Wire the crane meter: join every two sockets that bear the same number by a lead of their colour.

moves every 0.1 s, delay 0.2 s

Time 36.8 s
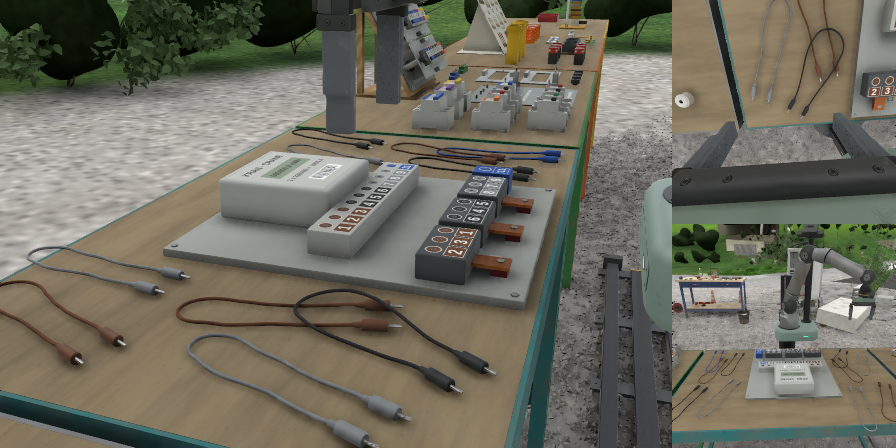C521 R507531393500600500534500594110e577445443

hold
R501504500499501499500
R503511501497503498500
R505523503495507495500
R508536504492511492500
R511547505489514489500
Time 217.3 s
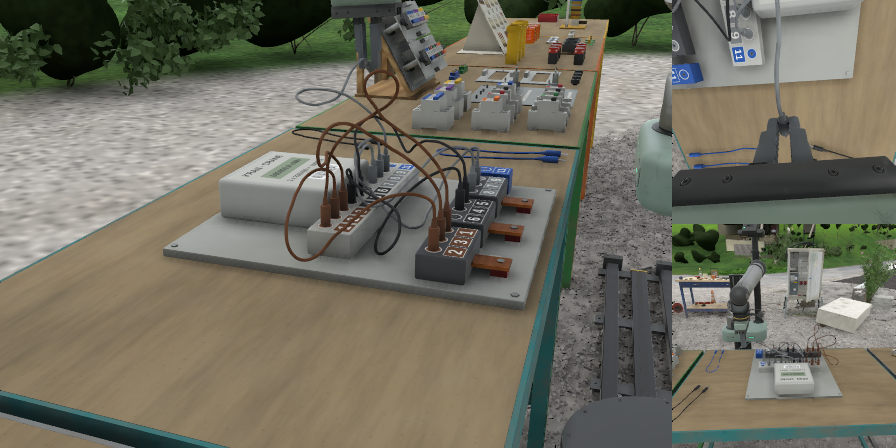C521 R515543557505600494406507532011e589464519

R541495456476495505500
R542497454474495506500
R542499454474496507500e534478522
R541503456475496507500
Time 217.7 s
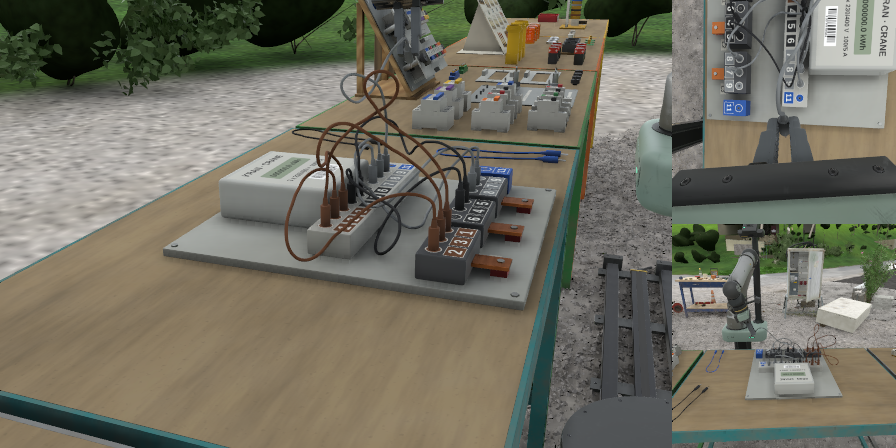C521 R531538540500591459403510522011e605449526

R536512463477496507500
R528523471479497507500
R518534480482498506500
R511543487487499505500
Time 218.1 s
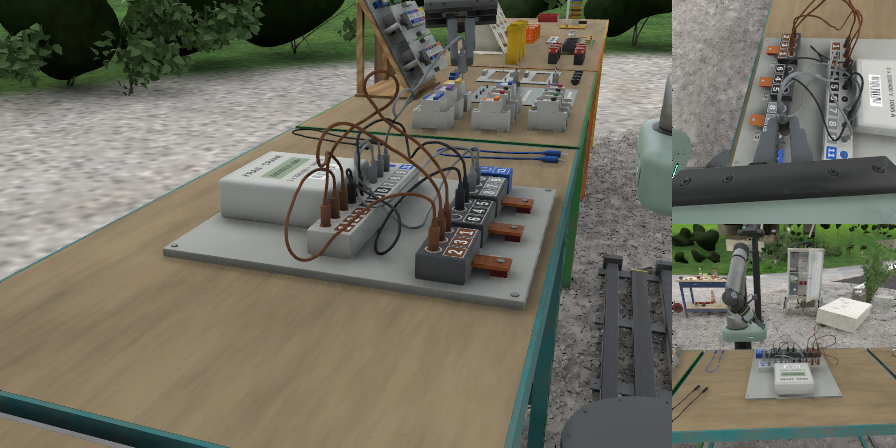C521 R549539522495569428401506512011e616443533

R505550494492499503500e450532496
R503552498495499502500e450536496
R500545500
R500533500499500500500
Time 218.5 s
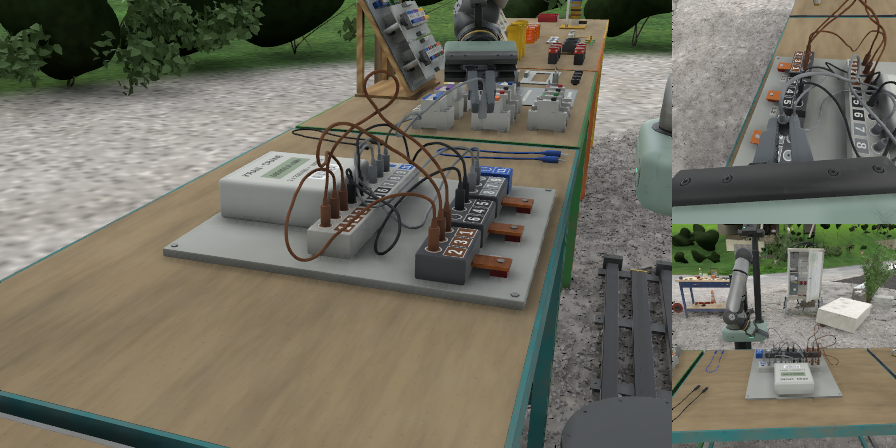C521 R555557516493552415400501509011e599452533

R501520500
R500510500
R500504500
hold
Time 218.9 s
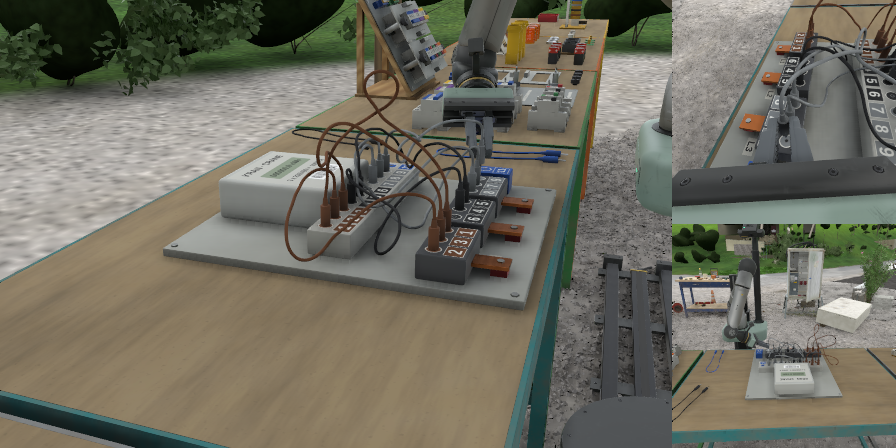C521 R555572515493549413400500509011e586464533

hold
hold
hold
hold
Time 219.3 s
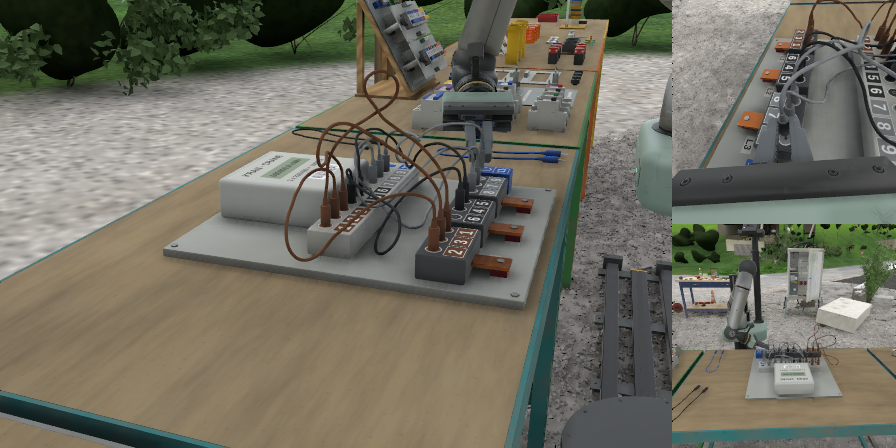C521 R555573515493550414400500509011e585464533

R501500500499500501500
R501501500
R500504500499500501500
R500507500
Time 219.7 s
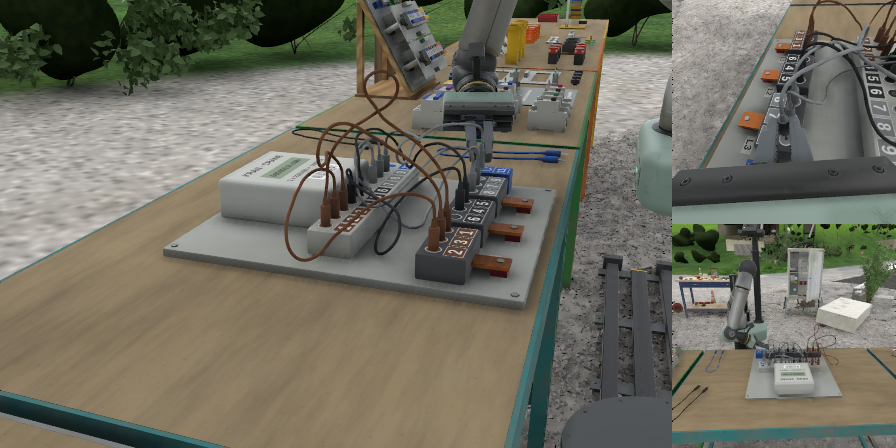C521 R555574515492549413400500509011e585464533

R500508500
R500509500
R500510500
R500511500
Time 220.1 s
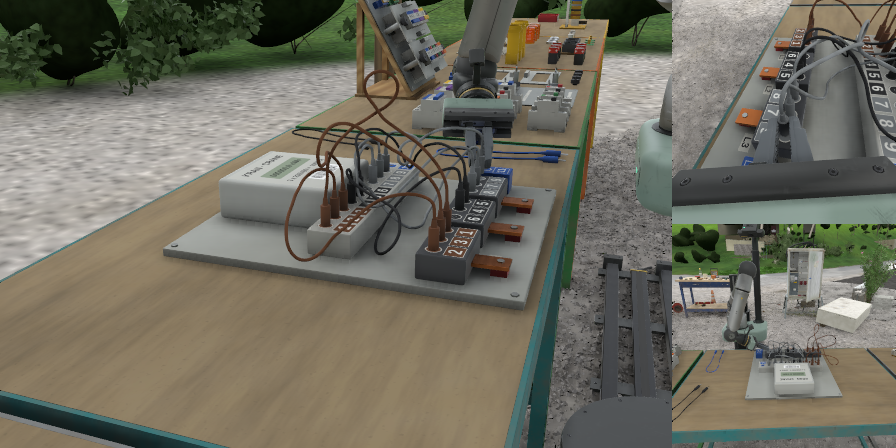C521 R555576516492548413400499509011e583467533

hold
hold
R500503500
R500500500
hold
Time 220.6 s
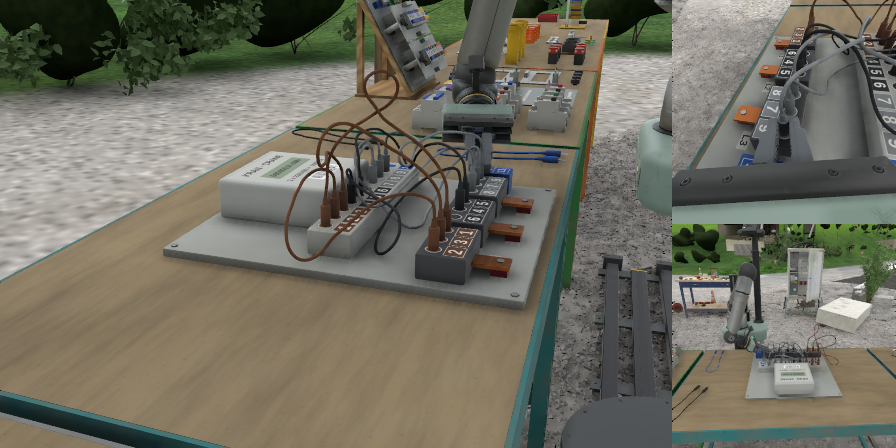C521 R555578516492547412400499509011e581469534

hold
R500499500500500500510
hold
hold
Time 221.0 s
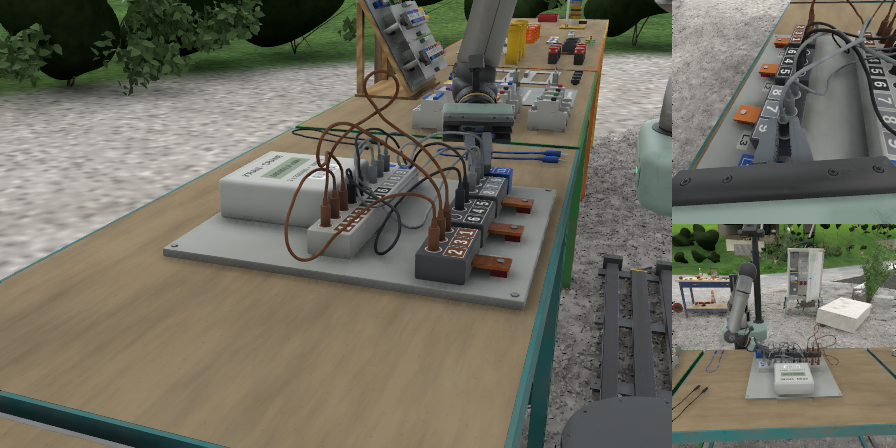C521 R555578515492548413400499509011e581468534

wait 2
R501499503
R501496507e502498500
R500490514502502501500e507493502
R498485521504504502500e513485505
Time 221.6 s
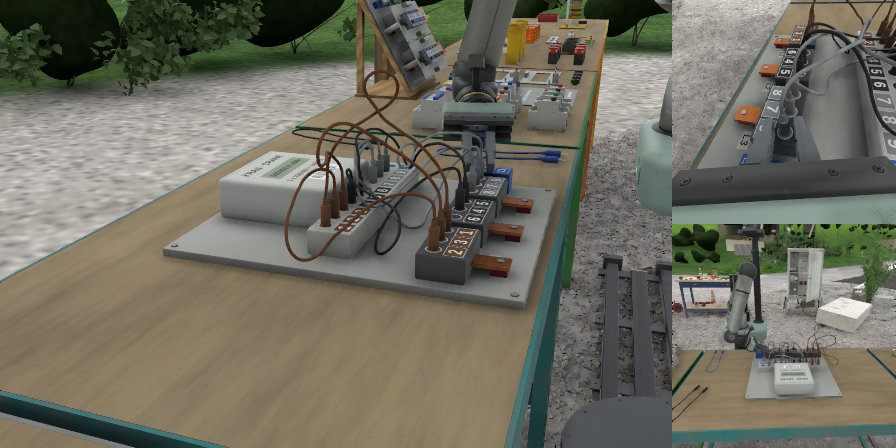C521 R555578516492548413400499509021e581468534

R492482531509508503500e521478505
R486483539515514505500e529473502
R479489544520521508500e533472497
R473496547523527508500e532476492
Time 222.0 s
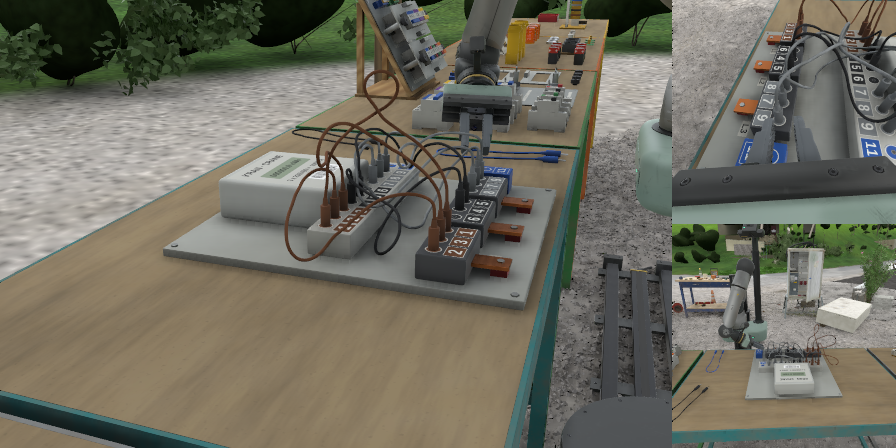C521 R553572526484554417401495516021e587462536

R471501547523531507500e526482489
R472503546521533505500e518489486
R472504548518536502500e510495481
R474504549515539500500e502502477
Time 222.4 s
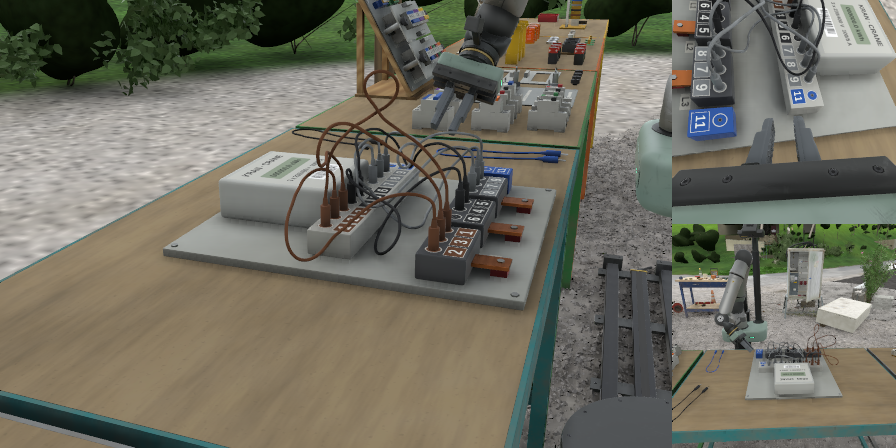C521 R543568543455570445412477542021e600451533

R477504549512541498500e496507475
R479504548508541495500e491511479
R482504543504539494500e489508497
R484504538501535493500e489502523
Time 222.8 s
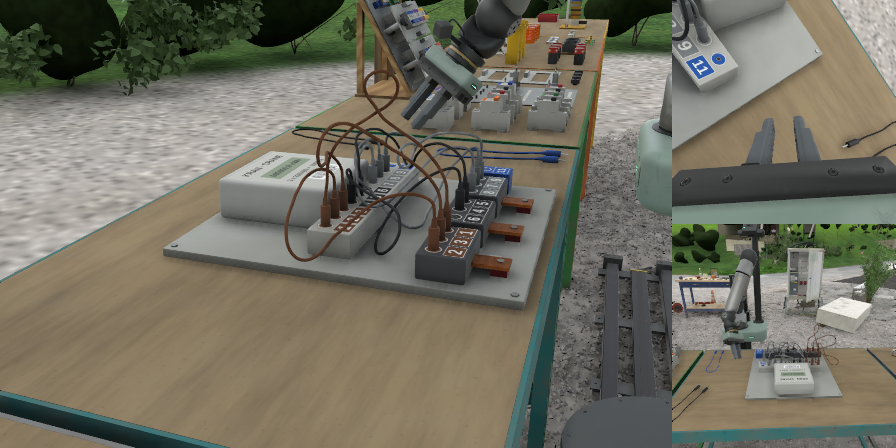C521 R530570567437577502452459578021e602452525

R486504533498530493500e492498545
R488502526497523494500e496499551
R491501521496519495500e496502543
R492501520495519494500e492507534
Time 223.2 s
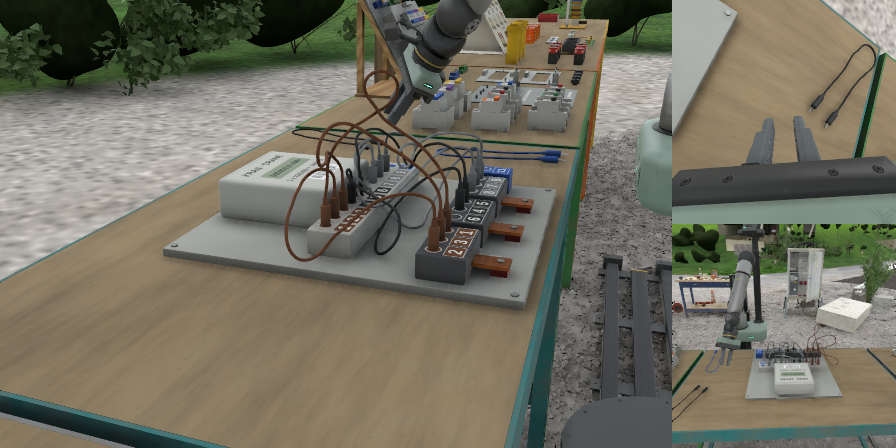C521 R523572582453582531490460591021e598453534

R488504527490524491500e485515540
R485506534484530488500
R484509535479532486500
R484512530475530485500
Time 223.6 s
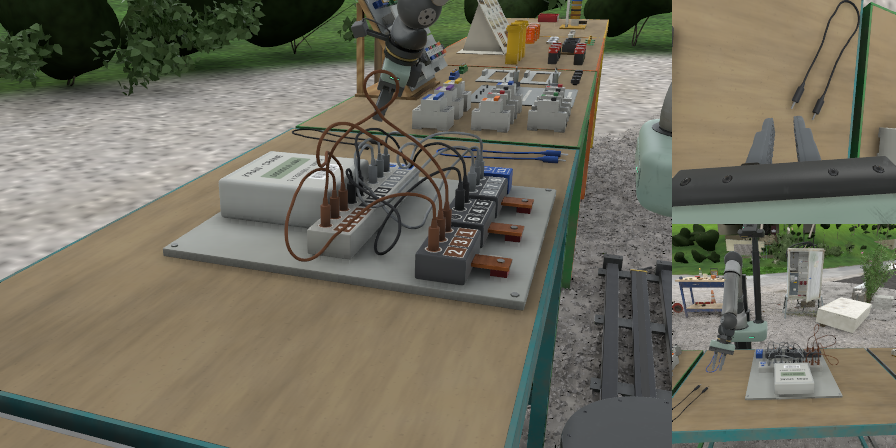C521 R518573594476590536521468592021e593456552

R486514524475524487500
R489515518478519490500
R493512511484513493500
R495510506489508496500
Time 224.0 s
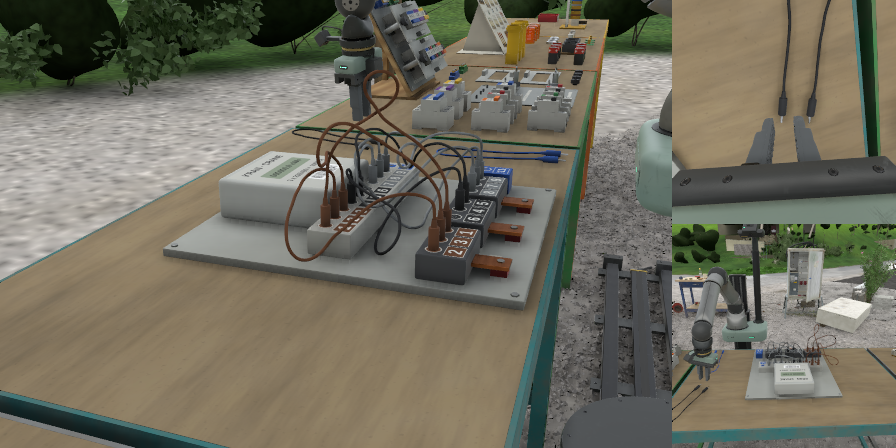C521 R511578607508599506556490582021e581477575

R498506502494504498500
hold
hold
hold
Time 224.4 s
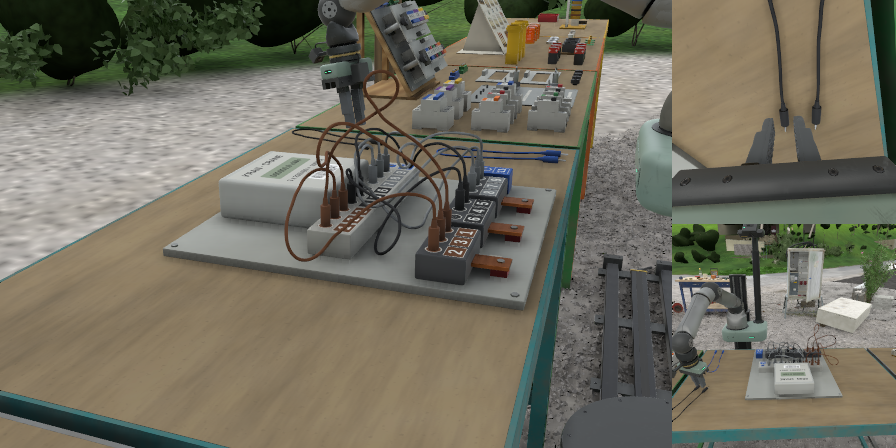C521 R509582610516598486567500575021e576492584

R502505498498500498500
R505512495496500496500
R507519494494500494500
R508521493494500494500
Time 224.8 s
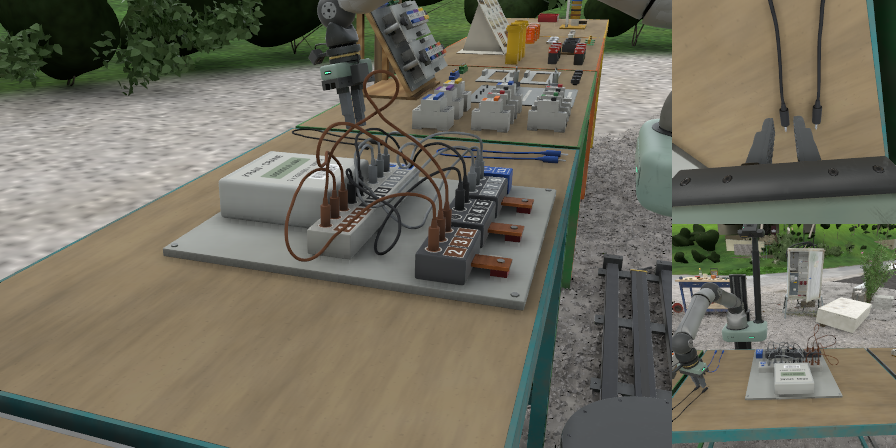C521 R509583610517597485567500575021e576493585

R505517496496500496500
R502509498
hold
R500501500
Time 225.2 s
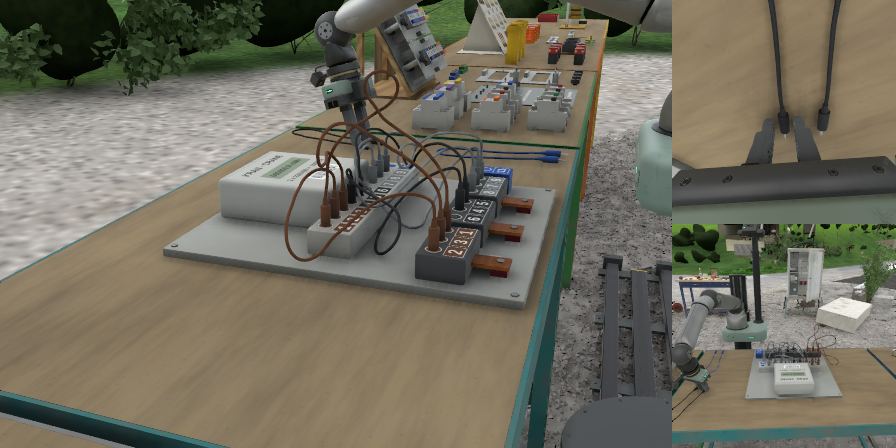C521 R512590607525594478567500575021e573501586

R500500500500500500479
hold
hold
hold
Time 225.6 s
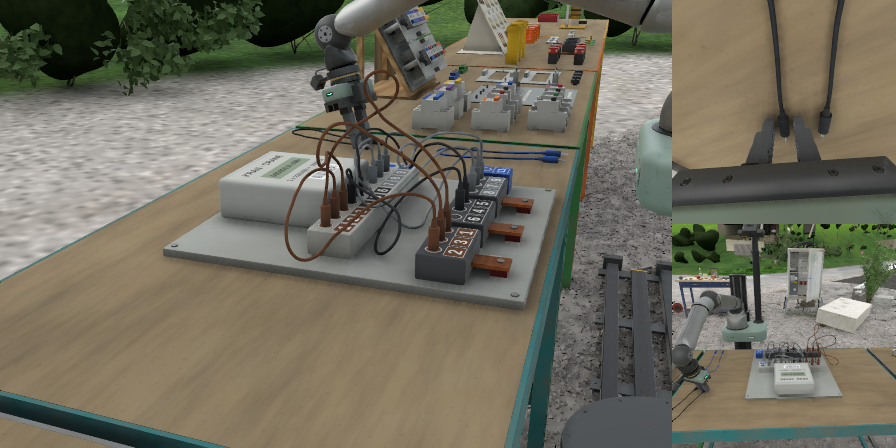C521 R512592607525594477567500575012e573501586

hold
R501497496500501500500
R504494490500503500500
R509492478500508500500
R513494468500513500500
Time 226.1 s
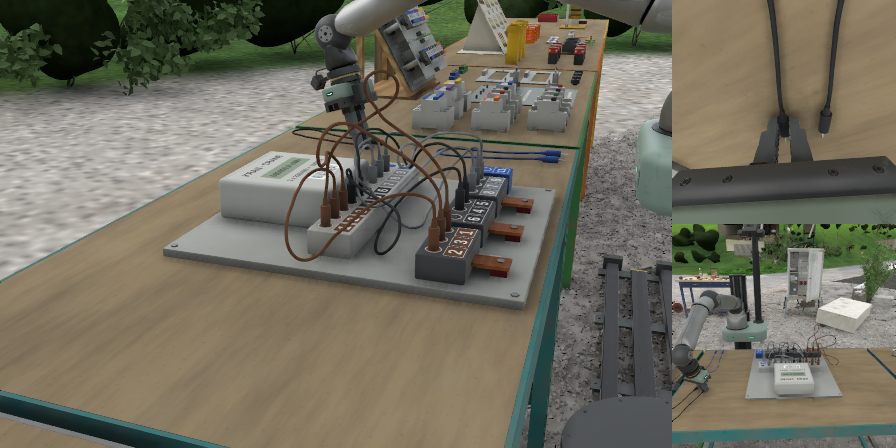C521 R512592607525594477567500574011e573500586

R513499466500513500500
R512504471500511500500
R508507481500507500500
R504506491
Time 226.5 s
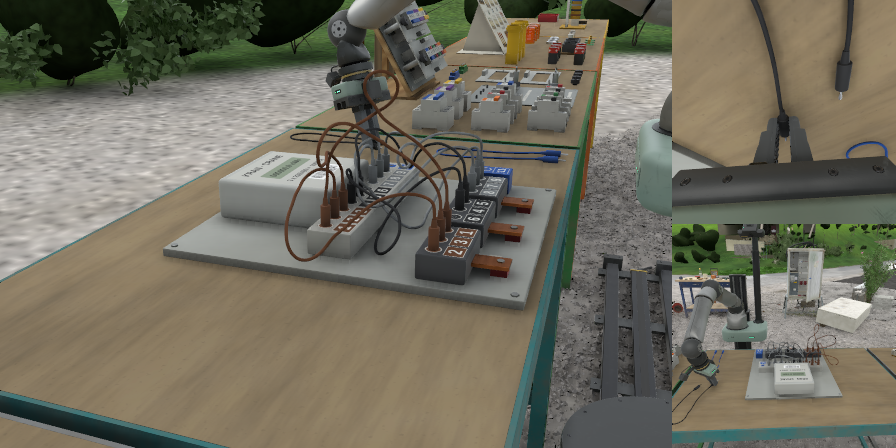C521 R517589596521594474577500564011e577487582

R501503497
R500501499500500500510
hold
R500500500
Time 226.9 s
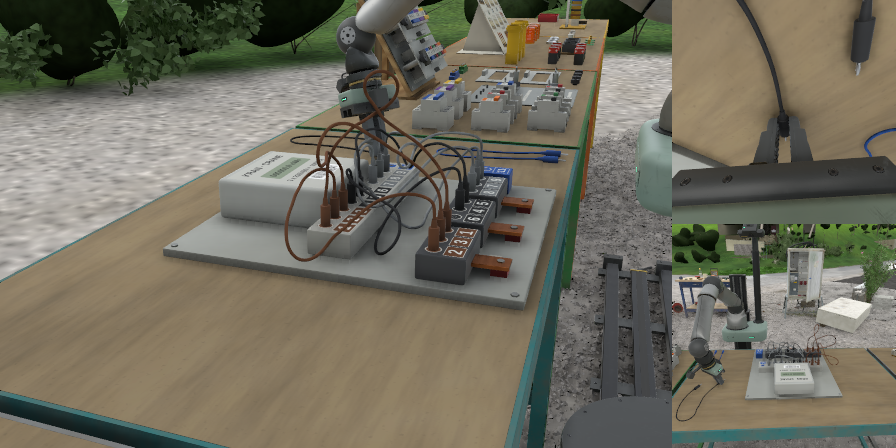C521 R520592589519594473582500557011e578484580

hold
R500499500
R499497501499500499500
R499494502498500499500
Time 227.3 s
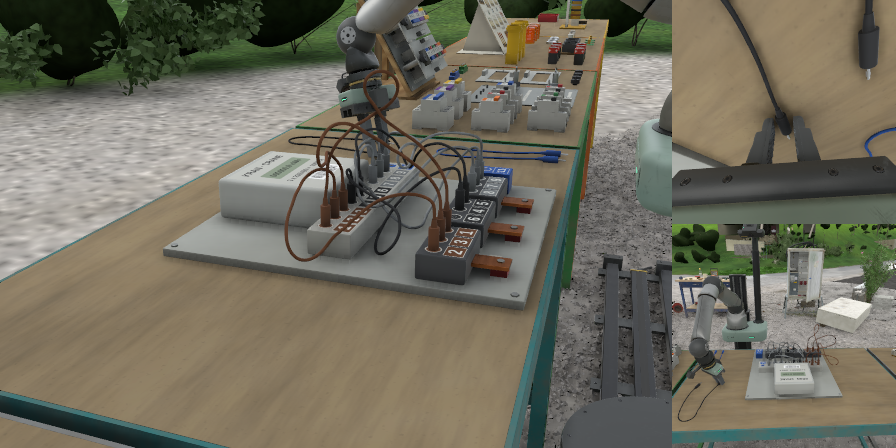C521 R520592589519594473582500557021e578484580

R497489505496500497500
R495484508493500495500
R492484511490500494500
R491484513490500493500
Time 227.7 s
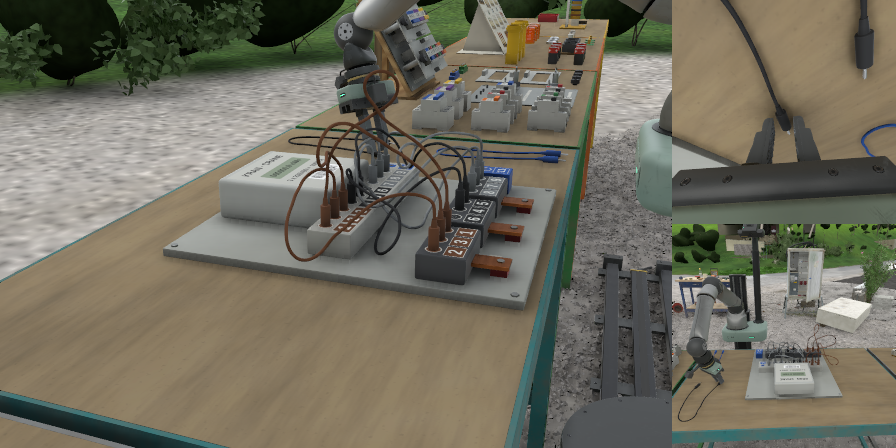C521 R519589590521593470582500557021e578486581

R494488510492500494500
R497493505495500497500
R498497502497500499500
hold
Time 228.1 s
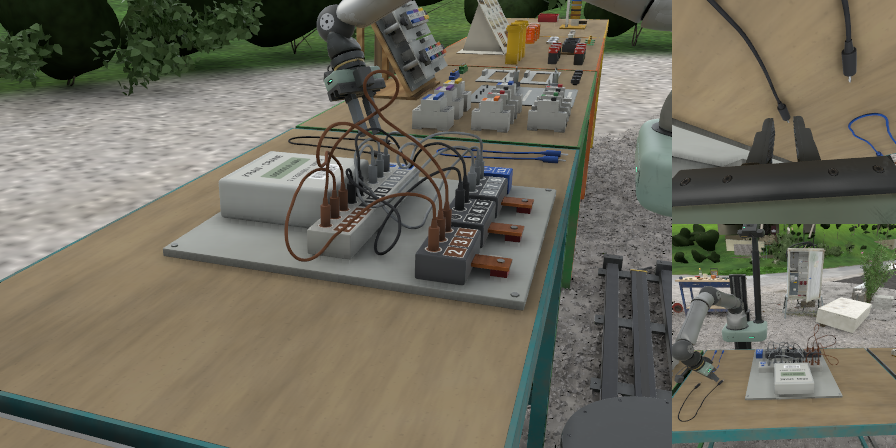C521 R516583595529586459582500557021e575497586

hold
hold
R502503497498498498500
R504507494496494496500
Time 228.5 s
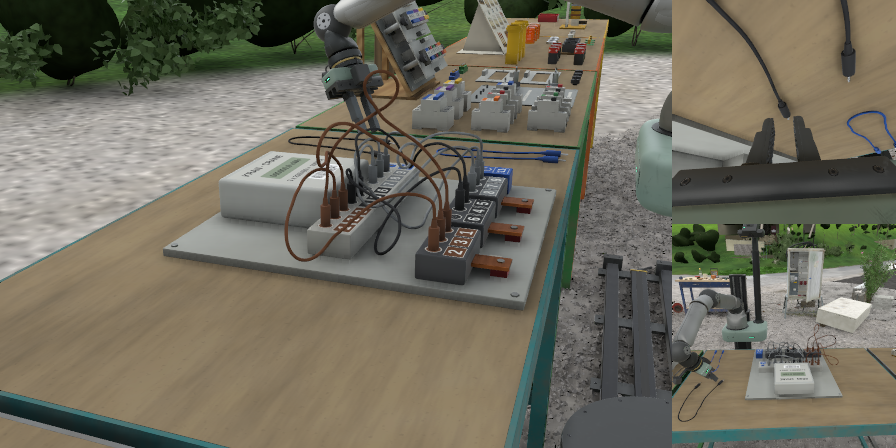C521 R515581595531584455582500557021e574500587

R506513491493490493500
R508516488490488491500
R507517490491490493500
R505515493494493495500
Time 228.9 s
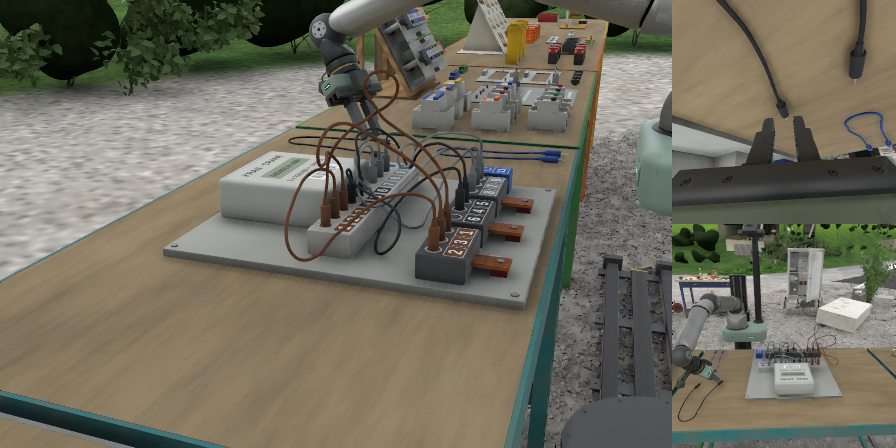C521 R517584593540579454577499564021e572507587

R503510496
R500506499
R500501501500499500500
R500501500500499500479
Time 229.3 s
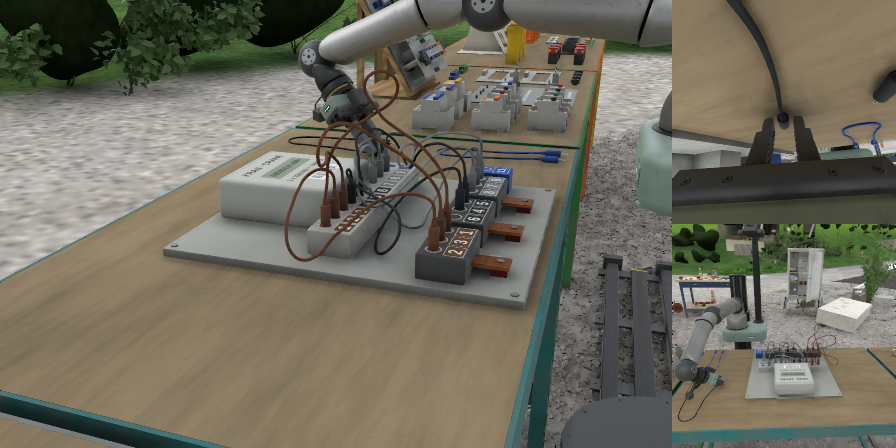C521 R519591590551571452569499572021e568521585

hold
hold
hold
R500499500
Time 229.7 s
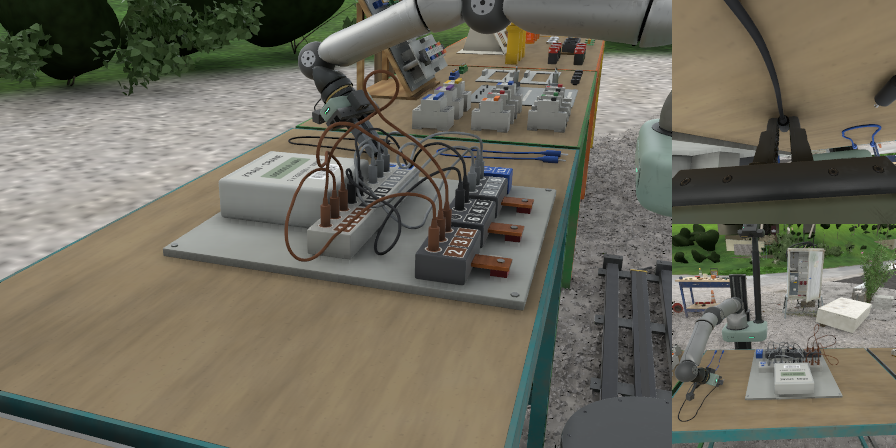C521 R519591590552571452568500573011e568521585

R500496500
R500490500501501501500
R500478501503501503500
R499466502505500505500
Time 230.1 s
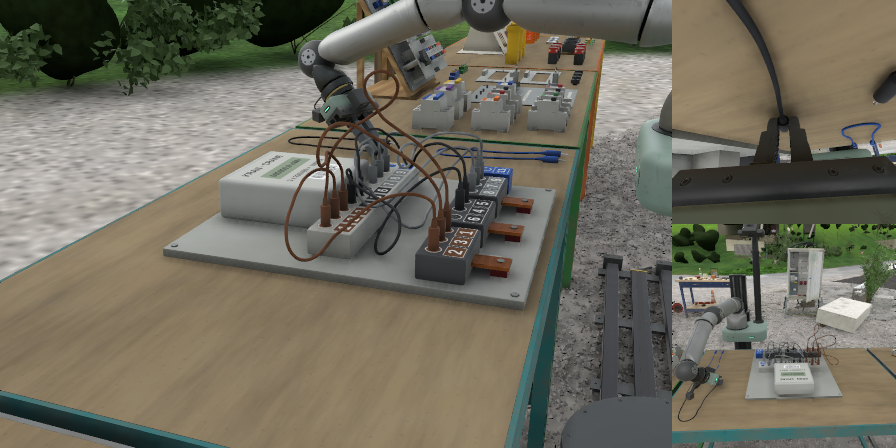C521 R519590590552571452568500573011e568521585

R498454502509500507500
R498445502512500510500
R498440502514500512500
R497440501514500512500
